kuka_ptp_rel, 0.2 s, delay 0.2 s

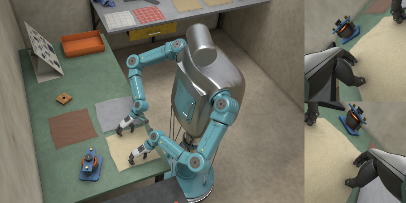R joints 62 32 -102 104 15 -69 96, 439 -114 19, 0 0 -100, 100 -1 0, 56, tips 15 11 125, 21 82 125, 4 82 125. L joints 45 30 -81 102 9 -74 79, 440 96 19, 0 0 -100, -100 1 0, 55, tips 15 -12 124, 21 -82 125, 4 -82 126. Torso joints 391. Base. Camera 777 954 1512, -29 -61 -73, -92 40 3

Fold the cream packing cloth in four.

R: PTP_REL {A1 -0.37, A2 -0.20, A3 -0.04, A4 -0.61, A5 -0.33, A6 0.38, A7 0.07}
R: GRIP(55.7)
L: PTP_REL {A1 -0.18, A2 -0.10, A3 -0.05, A4 -0.40, A5 -0.21, A6 0.33, A7 0.06}
L: GRIP(54.6)
